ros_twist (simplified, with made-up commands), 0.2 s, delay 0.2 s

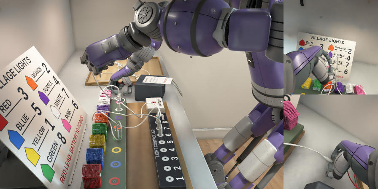R 506 -166 0, -1 0 -100, 95 -31 -1, 12, tips 18 28 106, 18 66 108, 6 43 74, -10 40 66. L 550 184 238, 23 -63 -74, -94 -34 0, 0, tips 20 -34 106, 22 -54 108, 7 -45 63, -10 -43 55. Base. Camera 464 893 465, -4 -92 -40, -100 5 -1

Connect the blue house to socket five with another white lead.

right_twist: {linear: {x: 0.000, y: 0.000, z: 0.000}, angular: {x: 0.00, y: 0.00, z: 0.00}}
right_gripper: {position: 0.010}
right_thumb: {thumb_x: 0.000, thumb_y: 0.014, thumb_z: -0.002}
right_index: {index_x: 0.000, index_y: -0.006, index_z: -0.001}
right_middle: {middle_x: 0.000, middle_y: 0.000, middle_z: 0.000}
right_ring: {ring_x: 0.000, ring_y: 0.000, ring_z: 0.000}
left_twist: {linear: {x: 0.000, y: 0.000, z: 0.000}, angular: {x: 0.00, y: 0.00, z: 0.00}}
left_gripper: {position: 0.001}
left_thumb: {thumb_x: 0.000, thumb_y: 0.000, thumb_z: 0.000}
left_index: {index_x: 0.000, index_y: 0.000, index_z: 0.000}
left_middle: {middle_x: 0.000, middle_y: 0.000, middle_z: 0.000}
left_ring: {ring_x: 0.000, ring_y: 0.000, ring_z: 0.000}
cmd_vel: {linear: {x: 0.000, y: 0.000}, angular: {z: 0.00}}
